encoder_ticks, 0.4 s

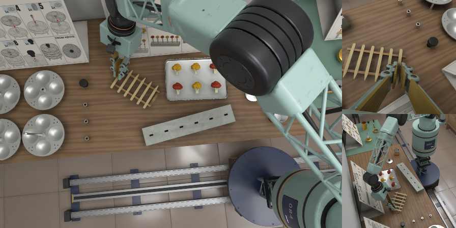R joints 49 63 68 29 58 61, 762 -628 861, 26 34 -91, 80 -61 0, 9. Torso joints 157. Base. Camera 578 -310 1807, -1 -13 -99, -99 10 0
2606,2762,2824,2382,2709,2737,9,157,0,0,2048

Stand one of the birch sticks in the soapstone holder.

2590,2646,3011,2445,2525,2654,6,157,0,0,2048
